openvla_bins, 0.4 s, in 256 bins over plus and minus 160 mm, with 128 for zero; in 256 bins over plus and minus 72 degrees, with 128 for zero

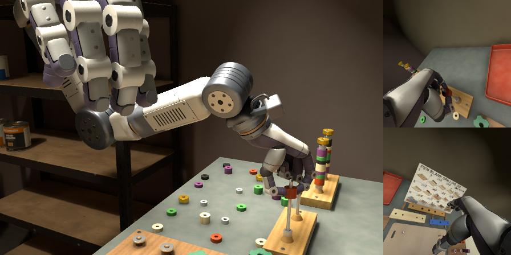R -73 -34 257, 0 97 25, 69 18 -70, 96, tips 15 -12 123, 21 106 124, 4 106 125, -13 107 122, -28 104 102. L 173 122 638, 6 99 11, -92 10 -37, 9, tips 18 -30 106, 18 -63 108, 6 -45 63, -10 -42 56, -22 -42 51. Camera 387, 0 -97 -25

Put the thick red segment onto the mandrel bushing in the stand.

128 128 128 128 128 128 255 128 128 128 128 128 128 128 128 128 128 128 128 128 128 128 128 161 135 111 130 122 0 128 128 128 128 128 128 128 128 128 128 128 128 128 128 128
